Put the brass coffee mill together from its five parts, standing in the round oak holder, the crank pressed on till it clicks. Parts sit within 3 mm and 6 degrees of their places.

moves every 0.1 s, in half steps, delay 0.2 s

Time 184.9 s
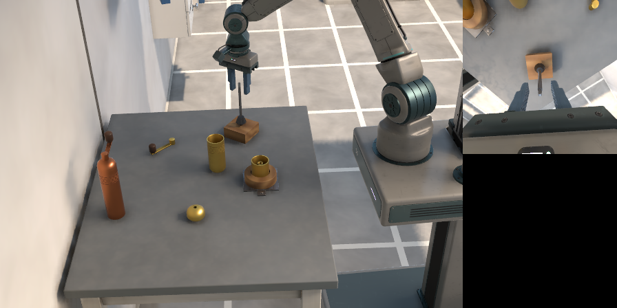C536 R490757687500600500417500556040e567657675

R500500500500498500460
hold
R500500500
hold
hold
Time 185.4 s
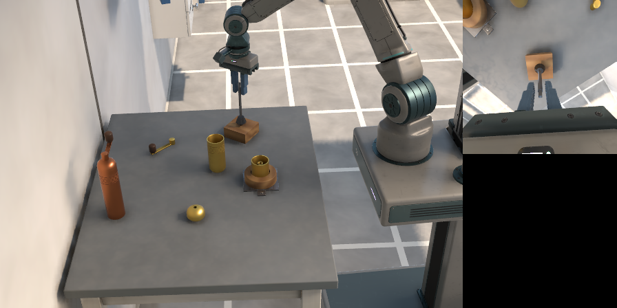C536 R490758687500600500416500555007e567657675

hold
R500476500
R500448500
R501422497
R503412490e526474474
R507414465e530470462
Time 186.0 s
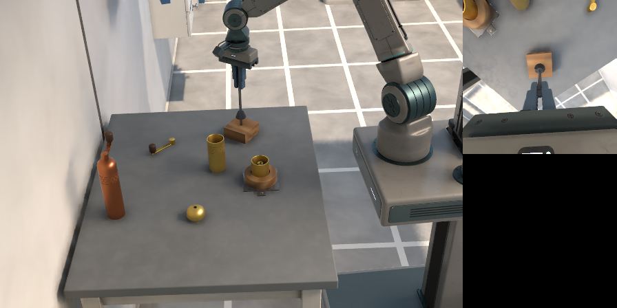C536 R490749687500600500416500555007e569654673

R515426436e531464449
R520456406e528464441
R521482392e524468441
R524498389500500500500e521474440
R524498389e521476440
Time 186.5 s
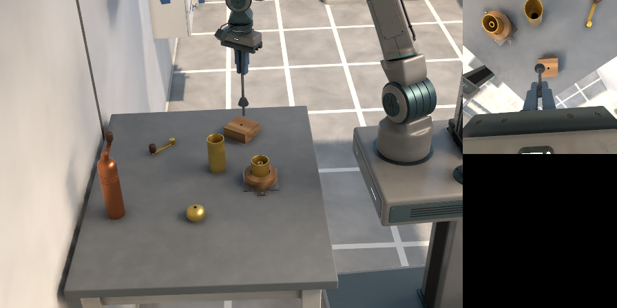C536 R494734670500600500416500555007e576646660

R525498386e520480442
R525500386e517482446
R524504389
R524504393
R519504413
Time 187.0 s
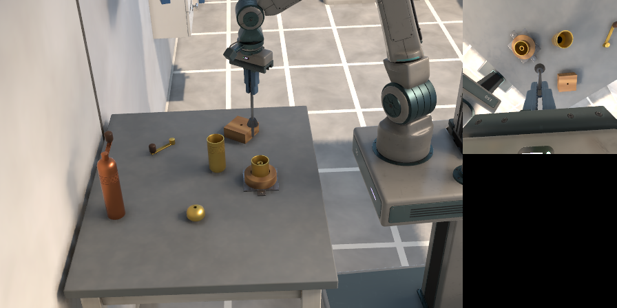C536 R500735642500600501417500555007e581641646

R513504436
R506502467
hold
R502500499
hold
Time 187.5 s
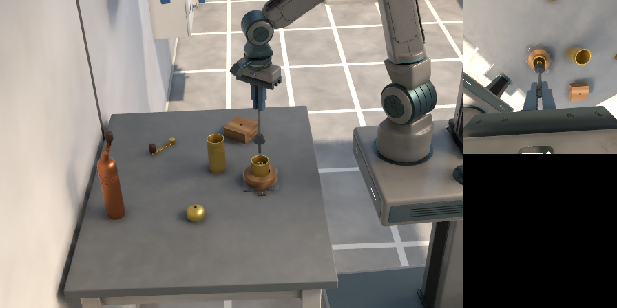C536 R503735628500600500417500555007e582640640

R500502500
R499518498
R499536498
R499540498
R498532501
R500526500
